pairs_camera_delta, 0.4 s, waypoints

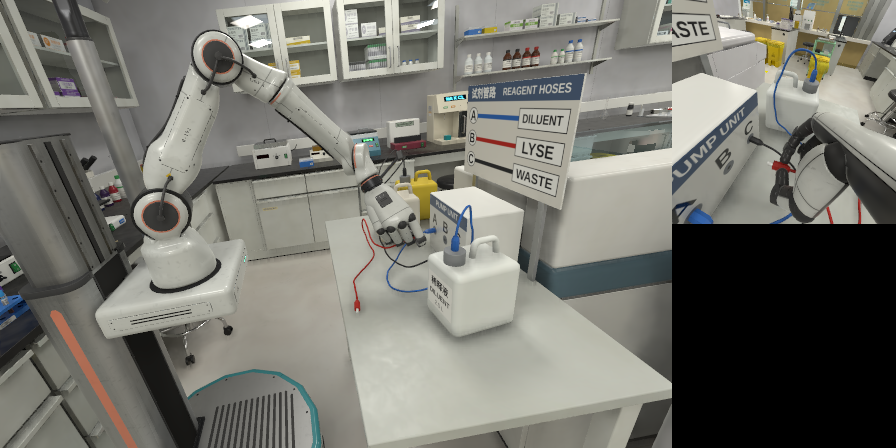R 227 52 855, 50 73 47, 17 45 -88, 0, tips 26 50 154, 29 80 157, 9 64 89, -15 61 80, -32 59 72. Base. Camera 495, -11 -92 -38

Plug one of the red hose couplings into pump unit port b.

position x=+46 y=+15 z=+38 rotation rx=-0.2 ry=+2.8 rz=+1.1 thumb thumb_x=+2 thumb_y=+15 thumb_z=-7 index index_x=+1 index_y=-14 index_z=-7 middle middle_x=+0 middle_y=+0 middle_z=+0 ring ring_x=+1 ring_y=+1 ring_z=+0 little little_x=+1 little_y=+0 little_z=+0 | base forward=+0 left=+0 turn_left=+0.0
